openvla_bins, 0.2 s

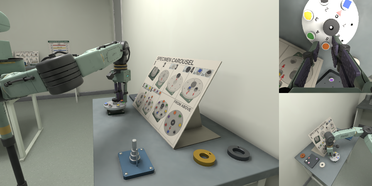R -89 28 798, 1 96 28, -80 -16 58, 27. Base. Camera 308, -1 -96 -28

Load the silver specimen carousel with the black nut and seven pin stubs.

128 126 127 128 128 128 57 128 128 128
